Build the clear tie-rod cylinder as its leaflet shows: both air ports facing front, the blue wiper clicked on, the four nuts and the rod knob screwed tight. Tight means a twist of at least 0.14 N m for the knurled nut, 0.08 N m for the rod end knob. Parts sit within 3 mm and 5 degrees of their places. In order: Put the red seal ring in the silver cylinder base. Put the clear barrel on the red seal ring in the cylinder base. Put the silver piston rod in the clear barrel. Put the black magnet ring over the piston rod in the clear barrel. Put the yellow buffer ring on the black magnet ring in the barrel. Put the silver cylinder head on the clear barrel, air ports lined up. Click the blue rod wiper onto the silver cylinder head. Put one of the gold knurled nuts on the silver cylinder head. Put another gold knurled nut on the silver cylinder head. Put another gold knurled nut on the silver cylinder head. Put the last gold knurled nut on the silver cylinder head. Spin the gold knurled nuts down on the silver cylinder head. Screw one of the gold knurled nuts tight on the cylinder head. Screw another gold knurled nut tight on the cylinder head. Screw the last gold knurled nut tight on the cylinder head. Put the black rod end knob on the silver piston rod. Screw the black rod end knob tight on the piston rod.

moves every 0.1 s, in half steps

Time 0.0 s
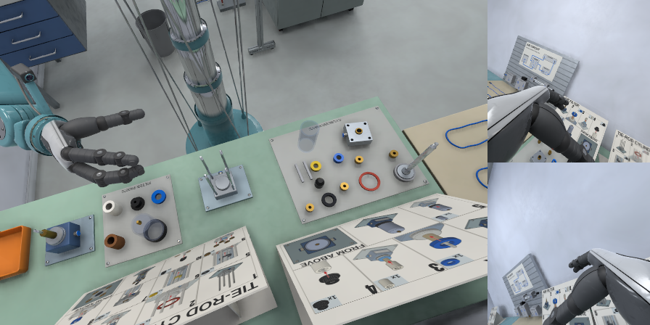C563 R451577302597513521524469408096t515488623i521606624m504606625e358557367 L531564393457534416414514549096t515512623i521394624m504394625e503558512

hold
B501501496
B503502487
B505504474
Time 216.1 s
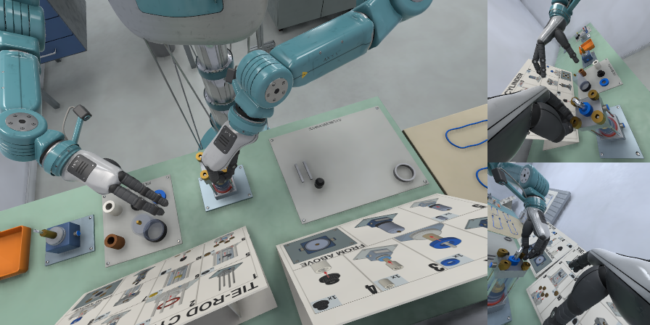C563 R439616295546588489571456445096t515488623i521606624m504606625e373580377 L477626309500600500573500568000t508454621i517441625m505447625e555577366

hold
Li503521491m500510495
hold
Lt510480491
Lt509489495i503515494m500505496
Lt507506501i503501498m499494499
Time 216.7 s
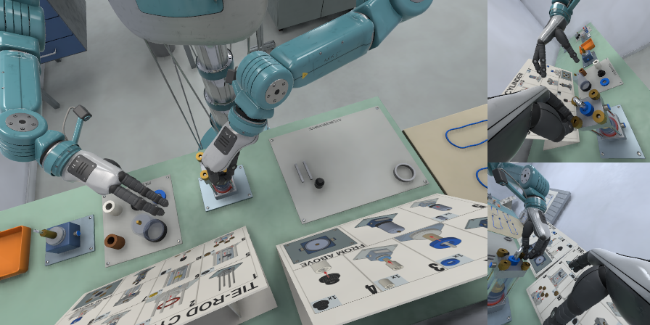C563 R440616295546588489571456445096t515488623i521606624m504606625e373580377 L477626309500600499573500569000t508454621i518442625m505445625e555577366

Lt506519504i501492500m499487501
Lt506520504i501490500m500490500
Lt507520503i502491500m500492500
Lt504510501i502494500
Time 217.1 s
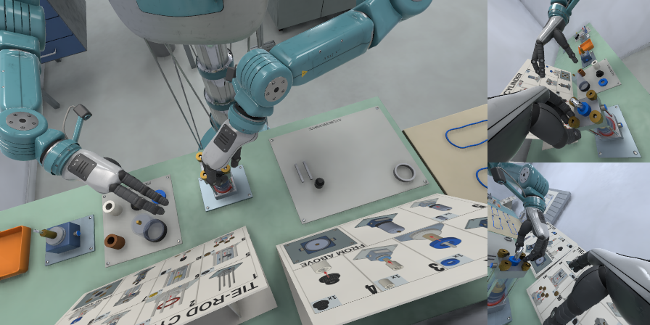C563 R440616295546588489571456445096t515488623i521606624m504606625e373580377 L477626311500600500573500568025t515473625i521432625m504434625e555577366

Lt501502500i501499500m500498500
L499500498500498500500t499498500i500501500
L498498501500488500500i500502500
L495498503500476500500t499498500
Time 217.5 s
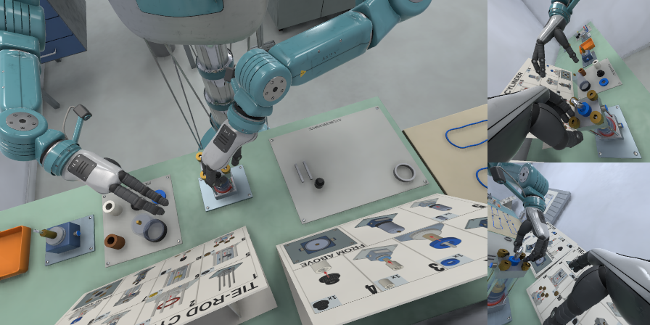C563 R440616295546588489571456445096t515488623i521606624m504606625e373580377 L477626310500600500571500571028t516475625i521431625m504432625e555577366

L495498503500458500500
L498498501500442500500
L500500500499430498500
L501500502499426498500
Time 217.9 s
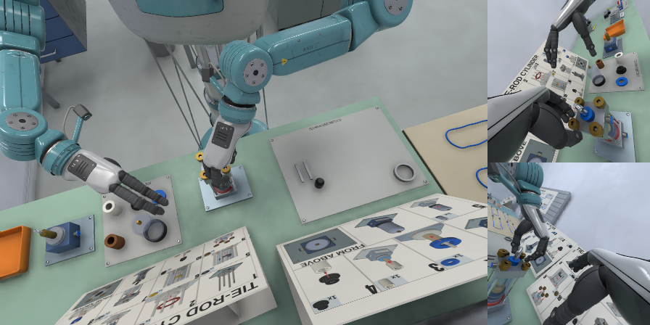C563 R440616295546588489571456445096t515488623i521606624m504606625e373580377 L476626311500600501539499592027t515474625i522432625m504432625e549584369

L499500503497426499500
L500500500497428499500
L500500500499432498500
L501500502502438499500e439518499
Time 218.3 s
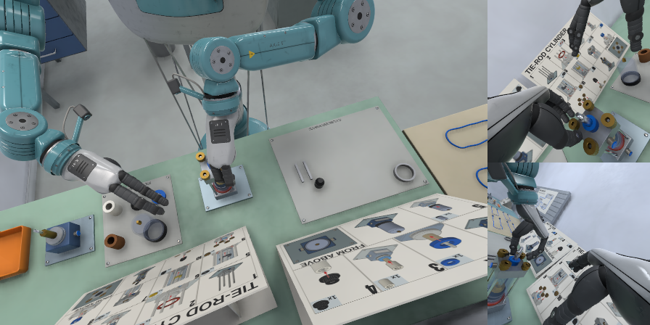C563 R440616295546588489571456445096t515488623i521606624m504606625e373580377 L476626311500600500489500599027t515474625i522432625m504432625e536591372

L499502503500454500500
L500500500499472498500
L500500500499488498500
hold
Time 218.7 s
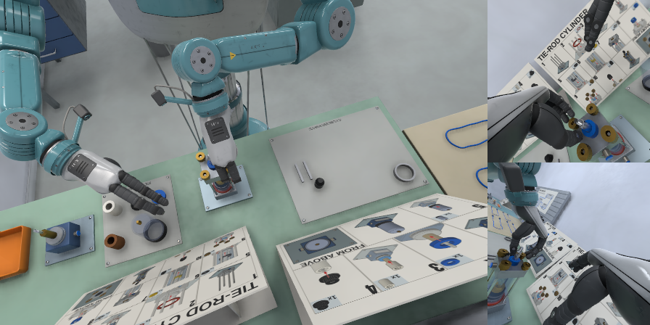C563 R440616295546588489571456445096t515488623i521606624m504606625e373580377 L476626311500600500466500594027t515474625i522432625m504432625e529593372

hold
L500502500502500499500t500497500i500502500m500502500
Lt500494500i500504500m500504500
Li500504500m500504500
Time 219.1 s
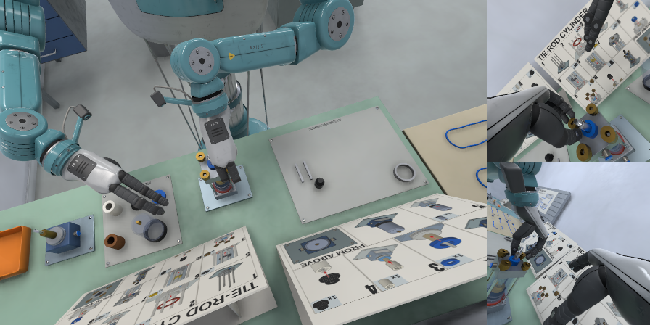C563 R440616295546588489571456445096t515488623i521606624m504606625e373580377 L476626311500600500466500594021t515471625i522434625m504435625e529593372

Lt500495500i500504500m500504500
Lt500495500i500505500m500504500
Lt500495500m500504500
Lt500500499i499500500m500505500
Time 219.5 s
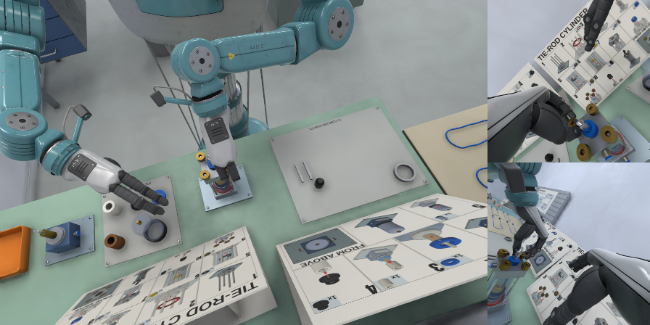C563 R440616295546588489571456445096t515488623i521606624m504606625e373580377 L476626311500600500466500594014t515468625i522437626m504440625e529593372

Lm500505500
Lm500505500
Lm500502500
Lt501491498i500506498m500501499
Lt501485496i500510497m500503498
Lt501484496i500510497
